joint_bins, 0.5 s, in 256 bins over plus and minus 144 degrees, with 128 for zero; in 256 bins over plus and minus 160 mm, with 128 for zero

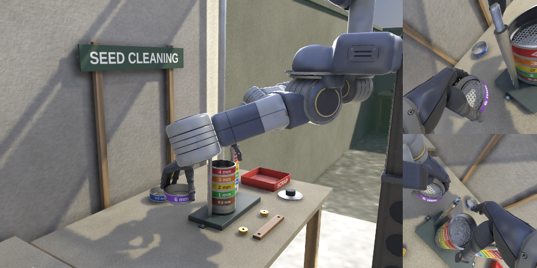R joints 24 81 -93 111 45 -79 76, 451 -8 222, 0 0 -100, 97 24 0, 96, tips 15 -19 119, 21 109 123, 4 113 122, -13 113 118, -28 110 98. L joints 55 76 -107 105 43 -50 51, 497 165 137, -1 0 -100, -96 28 1, 96, tips 15 9 124, 22 -104 125, 4 -102 126, -13 -99 122, -27 -96 106. Torso joints 610. Base. Camera -150 999 561, 55 -81 -21, -83 -56 0

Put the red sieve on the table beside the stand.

128 128 128 128 128 128 128 255 128 128 128 128 128 128 128 128 128 128 128 128 128 128 128 128 119 122 120 118 134 129 218 128 128 128 128 128 128 128 128 128 128 128 128 128 128 128 128 128 128 128
